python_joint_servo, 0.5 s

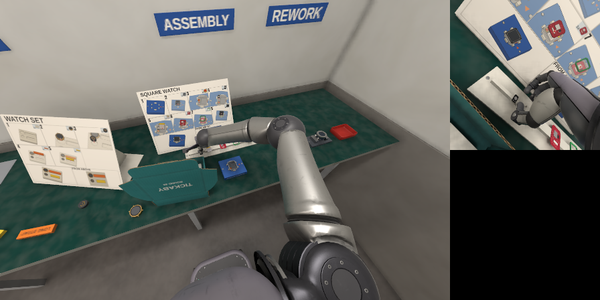R joints 99 25 53 82 -117 -39 80, 617 -57 28, 0 8 -100, 100 -1 0, 12, tips 14 22 90, 14 57 92, 5 37 62, -8 34 55. Torso joints 798. Base. Head -19 51. Camera 124 -26 615, 60 -20 -78, -32 -95 0
arm.servo_j([1.731, 0.442, 0.929, 1.424, -2.046, -0.674, 1.397])
arm.gripper.move(0.012)
arm.move_thumb(0.014, 0.022, 0.090)
arm.move_index(0.014, 0.057, 0.092)
arm.move_middle(0.005, 0.037, 0.062)
arm.move_ring(-0.008, 0.034, 0.055)
torso.move(0.798)
base.move(0.000, 0.000, 0.000)
head.move(-0.326, 0.889)

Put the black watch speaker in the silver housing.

arm.servo_j([1.715, 0.430, 0.926, 1.411, -2.064, -0.667, 1.415])
arm.move_index(0.014, 0.056, 0.092)
arm.move_ring(-0.008, 0.034, 0.054)
